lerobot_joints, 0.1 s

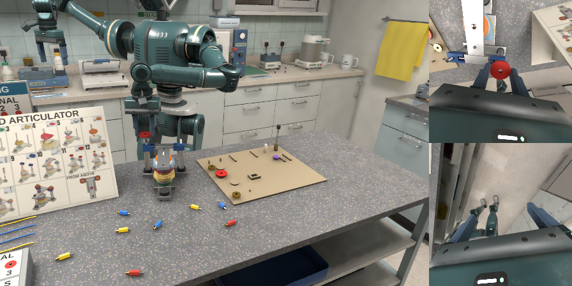R joints -23 123 37 114 -58 86 -140, 375 -300 341, 0 0 -100, 0 -100 0, 110. L joints 75 43 -72 93 -100 99 72, 496 217 173, -1 0 -100, 41 -91 -1, 42. Torso joints 502. Base. Camera 1299 813 600, -83 -35 -43, -40 92 3
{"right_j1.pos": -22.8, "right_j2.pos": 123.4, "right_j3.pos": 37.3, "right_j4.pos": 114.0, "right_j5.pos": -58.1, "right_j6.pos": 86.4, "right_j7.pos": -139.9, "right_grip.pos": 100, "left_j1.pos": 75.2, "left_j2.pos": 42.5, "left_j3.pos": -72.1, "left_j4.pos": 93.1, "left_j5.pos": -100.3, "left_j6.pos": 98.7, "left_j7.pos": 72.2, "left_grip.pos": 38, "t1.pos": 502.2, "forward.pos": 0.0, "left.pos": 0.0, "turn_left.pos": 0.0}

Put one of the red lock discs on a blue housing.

{"right_j1.pos": -22.8, "right_j2.pos": 123.4, "right_j3.pos": 37.3, "right_j4.pos": 114.0, "right_j5.pos": -58.1, "right_j6.pos": 86.4, "right_j7.pos": -139.9, "right_grip.pos": 100, "left_j1.pos": 75.1, "left_j2.pos": 42.5, "left_j3.pos": -72.1, "left_j4.pos": 93.1, "left_j5.pos": -100.3, "left_j6.pos": 98.7, "left_j7.pos": 72.2, "left_grip.pos": 29, "t1.pos": 502.2, "forward.pos": 0.0, "left.pos": 0.0, "turn_left.pos": 0.0}
